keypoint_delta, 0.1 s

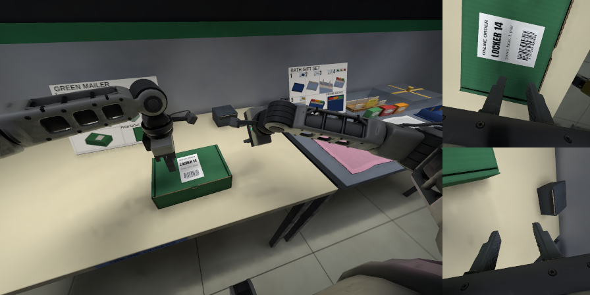R 88 321 442, -22 71 67, -22 -71 67, 50. L -152 334 306, -1 100 5, 31 5 -95, 32. Base. Camera 1278, 0 66 75, 100 0 0

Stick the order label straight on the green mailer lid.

R500500500500500499500500500 L446486480497502504493495518
